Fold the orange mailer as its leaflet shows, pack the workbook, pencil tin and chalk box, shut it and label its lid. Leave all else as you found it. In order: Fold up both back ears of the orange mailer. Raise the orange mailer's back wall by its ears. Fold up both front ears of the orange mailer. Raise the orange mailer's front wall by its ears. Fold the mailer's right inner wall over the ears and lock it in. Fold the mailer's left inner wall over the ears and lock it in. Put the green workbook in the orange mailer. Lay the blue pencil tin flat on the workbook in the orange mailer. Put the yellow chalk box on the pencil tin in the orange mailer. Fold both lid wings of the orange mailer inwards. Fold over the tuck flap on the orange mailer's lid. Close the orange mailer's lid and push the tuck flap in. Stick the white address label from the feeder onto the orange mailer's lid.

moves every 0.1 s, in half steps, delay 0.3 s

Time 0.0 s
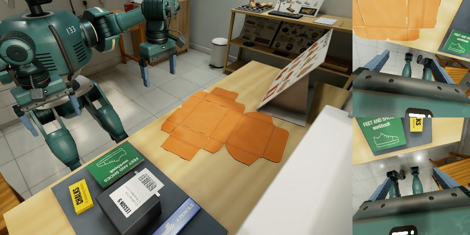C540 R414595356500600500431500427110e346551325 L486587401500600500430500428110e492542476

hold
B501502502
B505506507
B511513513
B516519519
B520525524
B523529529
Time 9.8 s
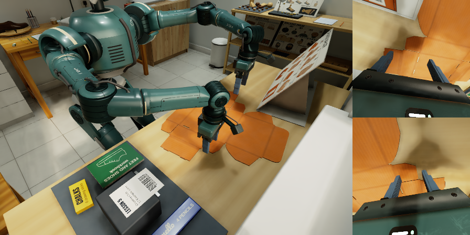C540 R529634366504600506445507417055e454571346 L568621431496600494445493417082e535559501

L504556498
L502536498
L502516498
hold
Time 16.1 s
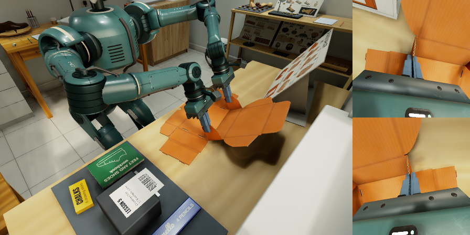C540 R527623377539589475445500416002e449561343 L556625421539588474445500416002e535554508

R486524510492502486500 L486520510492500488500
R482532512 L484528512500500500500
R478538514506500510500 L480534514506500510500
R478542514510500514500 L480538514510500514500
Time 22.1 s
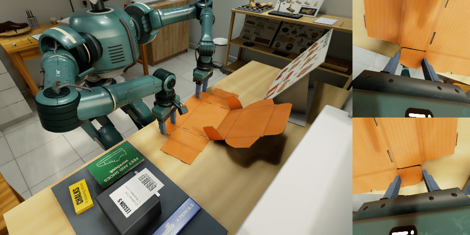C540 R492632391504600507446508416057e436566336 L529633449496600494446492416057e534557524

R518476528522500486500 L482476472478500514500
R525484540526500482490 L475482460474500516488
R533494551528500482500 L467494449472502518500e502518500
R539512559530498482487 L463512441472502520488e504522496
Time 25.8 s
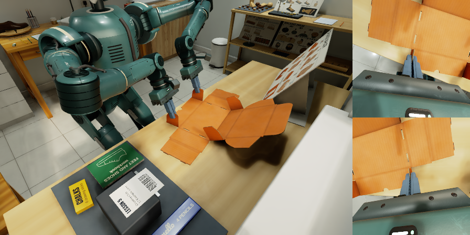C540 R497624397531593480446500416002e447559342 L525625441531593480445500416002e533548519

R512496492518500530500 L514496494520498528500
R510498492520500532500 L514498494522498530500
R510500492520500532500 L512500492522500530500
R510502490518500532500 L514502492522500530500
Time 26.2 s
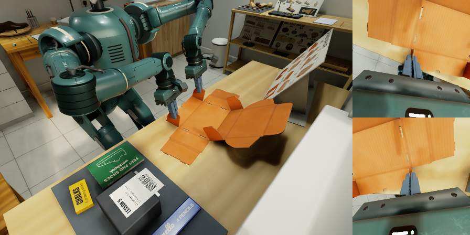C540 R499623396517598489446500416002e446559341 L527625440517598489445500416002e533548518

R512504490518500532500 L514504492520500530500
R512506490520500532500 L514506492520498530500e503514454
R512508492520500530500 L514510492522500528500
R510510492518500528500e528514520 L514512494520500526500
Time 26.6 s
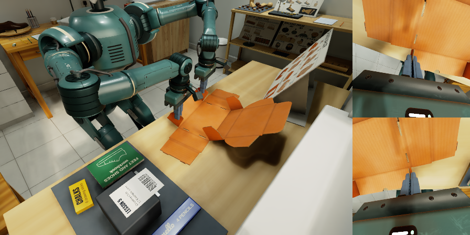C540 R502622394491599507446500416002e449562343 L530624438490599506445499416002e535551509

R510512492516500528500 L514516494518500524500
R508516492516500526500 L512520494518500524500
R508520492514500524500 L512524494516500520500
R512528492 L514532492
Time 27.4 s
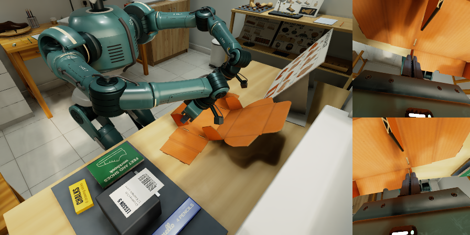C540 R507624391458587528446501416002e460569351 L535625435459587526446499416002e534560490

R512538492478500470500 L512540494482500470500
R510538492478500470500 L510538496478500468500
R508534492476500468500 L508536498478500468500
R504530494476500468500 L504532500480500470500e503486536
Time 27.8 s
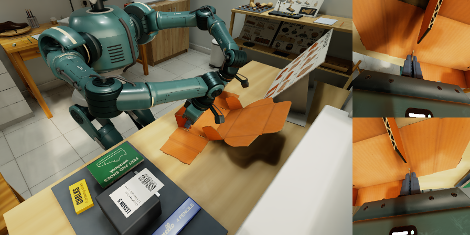C540 R510629388473595518445501416003e457568349 L539630433473595518446500416003e534559493

R502524498480500472500 L502526500482502474500e502486532
R500520500488500484500 L500522502488502484500e500492522
R498518500494498492500 Le500500512
L496520504498500498500
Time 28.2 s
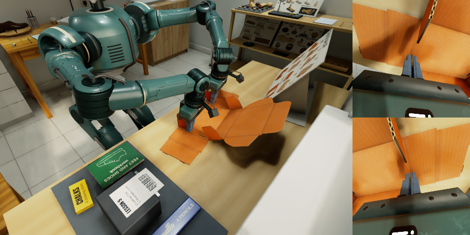C540 R512632387497600503445501416003e452566345 L541633431497600502446500416003e535555502

hold
hold
L502502500500500500500
hold
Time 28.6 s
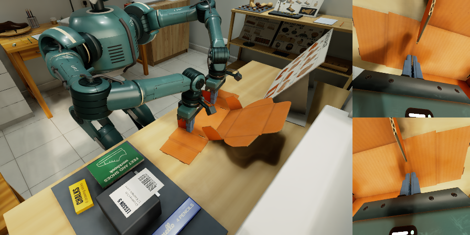C540 R512632387500600501446501416003e452566344 L541633431500600500446500416002e535554502

L502500498
hold
L500500500500500500512
hold
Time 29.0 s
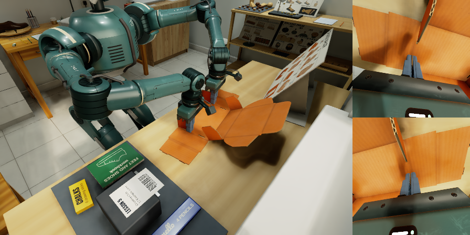C540 R512632387500600501446500416002e452566344 L541633431500600501446500416002e535554502

hold
hold
hold
L498482500498502500500
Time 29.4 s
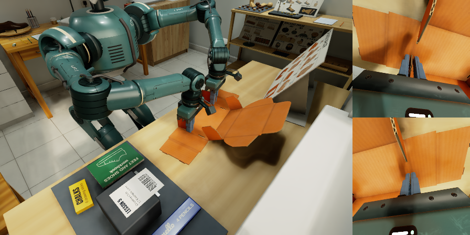C540 R512632387500600501446501416002e451566344 L541633431500600501446501416014e535554502

L496456504
L496436504
L500430500500498500508
L512446492498472500500
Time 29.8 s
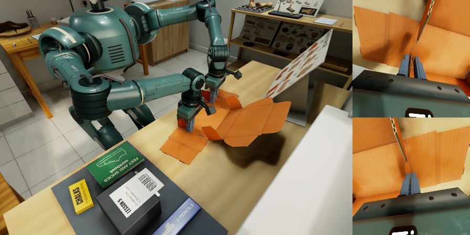C540 R512632387500600501446501416002e451566344 L540628432500600500446500416014e535552504

L526476482496438500500e494482490
R498514500498500500500 L534490477494422500500
L534494477492418500500
L534492477492420498500
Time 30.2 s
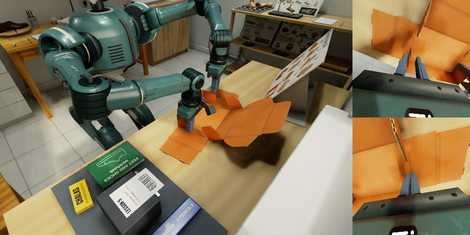C540 R512632387500600501446501416002e451566344 L543617430501600498466498406022e533546505

L536492477492420498500
L536494477492418498500
L534494479492418500500e494488476
L534492477492418500500
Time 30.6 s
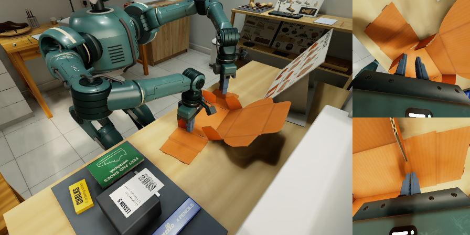C540 R512632387499600501446500416002e452566344 L551615425505600493527492404022e533545501

L534494479492422498500
L522514486494448498500
L506536496498480500500
L484534512
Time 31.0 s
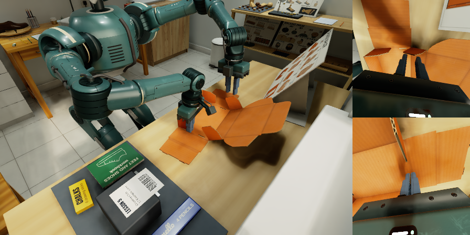C540 R512632387499600501446500416002e452566344 L558614420510599492578487438022e531543495

L466516521
L462510525
L466516523
L468520522
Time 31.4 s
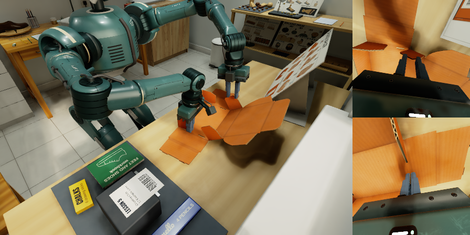C540 R512632387499600501446500416002e452566344 L556618422512599492583486446023e532544497

L470524522e498492514
L474528520e500496510
L476532518
L484532510
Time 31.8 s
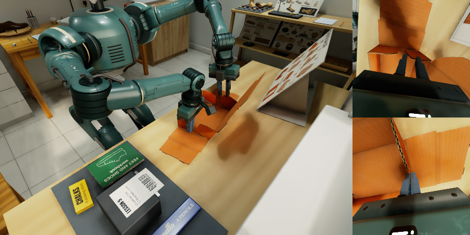C540 R512632387499600501446500416002e452566344 L549621426512599491583485446022e532542502

L490530504504500502491
L490532502
R498512500498500498512 L490532500
R500508500
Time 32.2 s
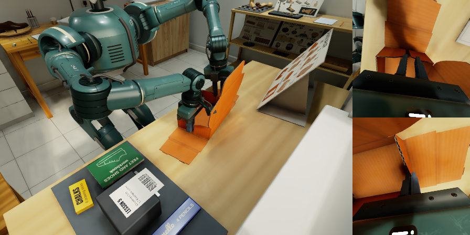C540 R512632387499600501446500416003e452566344 L546623428514599491583484446019e532541503

hold
hold
R502498498
R502476498
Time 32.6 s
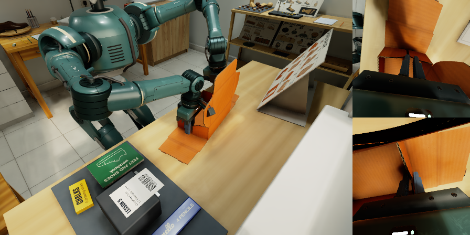C540 R512634388499600500446500416015e452566344 L546624428514599492583484446010e532542502

R502446498
R502428498
R502428498500500500486
R498450482490500496500 L492526502502502506500
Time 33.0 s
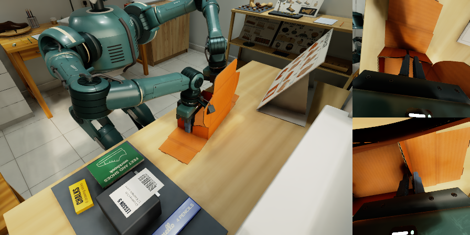C540 R512630387500600500446500416015e451565344 L546624428514599492583484446010e532542502

R493476462476498490500
R491492450470498486500
R489498448470500484500
R479508436478500488500
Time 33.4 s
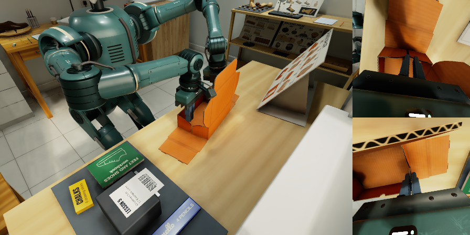C540 R511617383504600491446495416000e448557343 L546624428514599491583484447010e532542502

R469520424490500496500
R463532415
R459538415
R465552429e442520477
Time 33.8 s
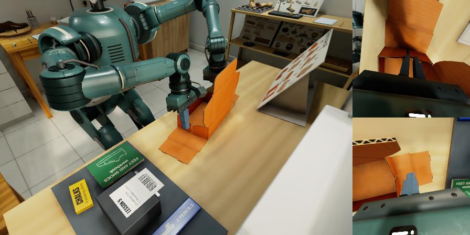C540 R506618369513596476445487417000e439556338 L546624428514599491583484447010e532542502

R475566446e460522485
R486562468
R494544488
R500524498
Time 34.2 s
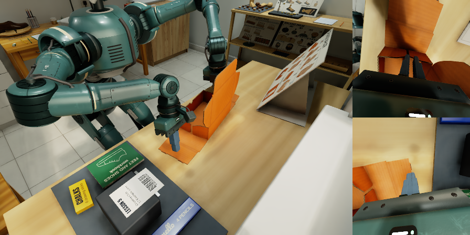C540 R498629354513596476446486417000e426561332 L545624428514599491583484447010e532542502

R502510500
hold
hold
R498508504
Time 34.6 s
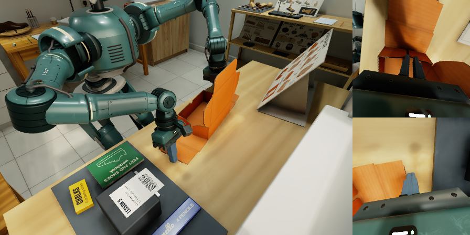C540 R497634352513596475445486417000e426563332 L545624428514599491583483447010e532542502

R494508506500502500500
R496508510
R500508514
R502506512
R502502510
R502492508504500500500
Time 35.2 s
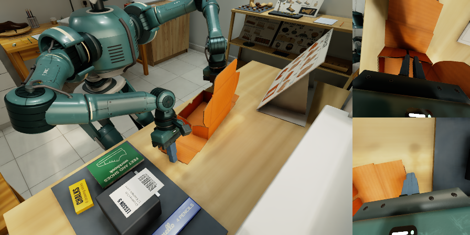C540 R497634352514596474444486418000e426563332 L545624428514599491583484447010e532542502

R504478506
R508470508506500498500
R510466510510500494512
R510466512512500492500
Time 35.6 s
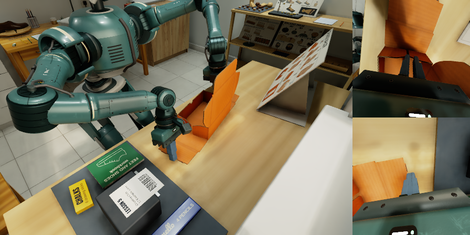C540 R497633354513596476444487418000e426563332 L545624427514599491583484447010e532542502

R510470512512500492520
R514474516510500492500
R518480520510500494512
R522492524506498496500
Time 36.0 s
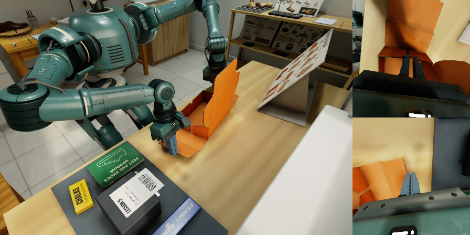C540 R498626355516597481444494418010e422561331 L545624427514599491583484446010e532542502

R524502526502498498514
R520498522 L496526506
R518486516502500498517
R518476516508500494500
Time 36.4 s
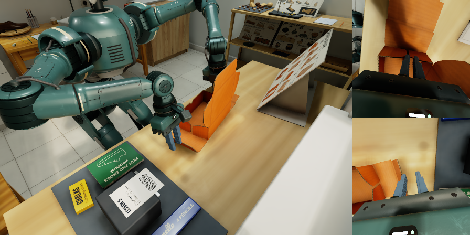C540 R500622359520597486444499417029e425560332 L545624427514599491583484446010e532542502

R520472520516502490516
R524476522520502486500
R528482526522500484514e486500496
R528494532524500482500
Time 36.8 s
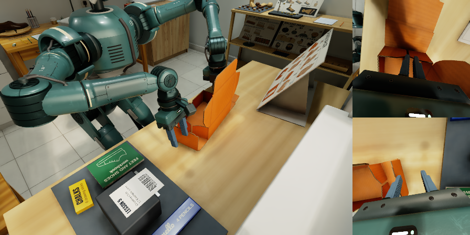C540 R504618363522597490444504417054e425559332 L545624427513599491583484446010e532542502

R531502536526500482506
R531510538528500482500
R531514536526500482497
R531518536524500484500
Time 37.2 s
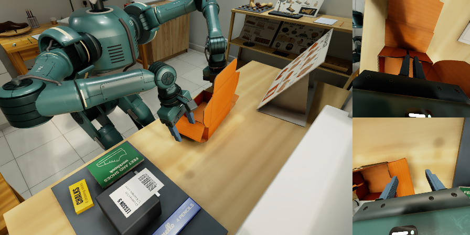C540 R508614368533594504445523419072e424560332 L545624427513599491583484446010e532542502

R529518534520500486489
R528516532514500490500
R524516528508500494489
R522512526
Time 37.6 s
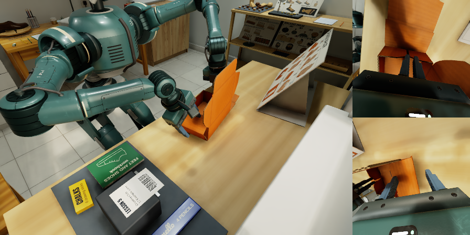C540 R515617378545586524451547427068e423567331 L545624427513599491583484446010e532542502

R520508520500502500496
R516506514494502502500
R510506504488502506500
R508504500482500510500
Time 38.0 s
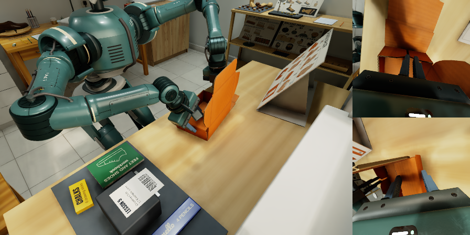C540 R520619383549582529453553430053e427569332 L545624427513599491583484446010e532542502

R508504498476500514500e542470517
R508506500472500518500
R508506500468502520500
R506506498470502520500
